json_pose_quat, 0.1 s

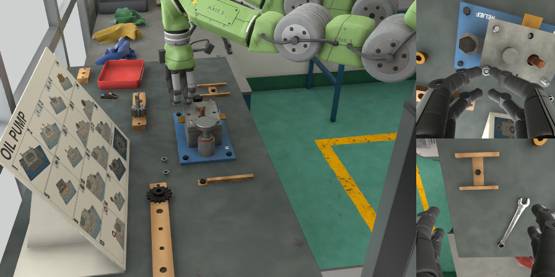R 445 -433 111, 0 0 -100, 100 1 0, 126, tips 18 -74 147, 18 74 146, -18 74 147, -18 -75 147. L 538 -159 93, 0 0 -100, -20 98 0, 9, tips 18 12 146, 18 -13 147, -18 -12 146, -18 11 146. Base. Camera 584 834 606, -10 -84 -54, -99 12 -2
{"right": {"position": [0.445, -0.433, 0.111], "rotation": [0.001, -0.704, -0.710, 0.001], "gripper": 0.126, "thumb": [0.018, -0.074, 0.147], "index": [0.018, 0.074, 0.146], "middle": [-0.018, 0.074, 0.147], "ring": [-0.018, -0.075, 0.147]}, "left": {"position": [0.538, -0.159, 0.093], "rotation": [0.002, 0.100, -0.995, 0.002], "gripper": 0.009, "thumb": [0.018, 0.012, 0.146], "index": [0.018, -0.013, 0.147], "middle": [-0.018, -0.012, 0.146], "ring": [-0.018, 0.011, 0.146]}, "base": [0.000, 0.000, 0.000]}

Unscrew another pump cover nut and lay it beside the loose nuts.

{"right": {"position": [0.445, -0.432, 0.111], "thumb": [0.018, -0.074, 0.146], "index": [0.018, 0.074, 0.147], "ring": [-0.018, -0.074, 0.147]}, "left": {"position": [0.538, -0.169, 0.093], "rotation": [-0.002, -0.156, -0.988, 0.003], "gripper": 0.008, "index": [0.018, -0.012, 0.147], "ring": [-0.018, 0.012, 0.146]}}
